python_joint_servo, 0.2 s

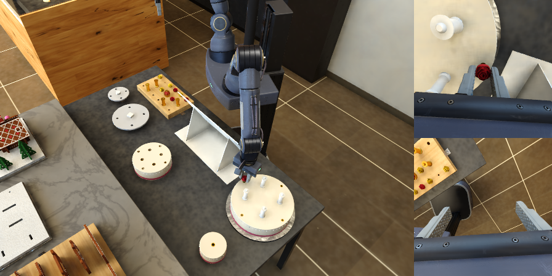R joints 23 5 1 93 -19 74 -18, 375 -422 393, 0 0 -100, 0 -100 0, 110. L joints 63 33 -18 97 10 32 -45, 161 616 113, 0 0 -100, 63 -77 0, 25. Torso joints 588. Base. Camera 499 1327 1235, -15 -65 -75, -97 23 0
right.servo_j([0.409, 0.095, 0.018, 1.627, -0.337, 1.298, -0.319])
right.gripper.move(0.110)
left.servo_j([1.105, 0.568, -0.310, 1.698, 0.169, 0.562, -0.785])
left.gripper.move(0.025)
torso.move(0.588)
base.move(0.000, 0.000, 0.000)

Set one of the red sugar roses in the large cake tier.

left.servo_j([1.118, 0.607, -0.297, 1.690, 0.181, 0.531, -0.793])
left.gripper.move(0.017)
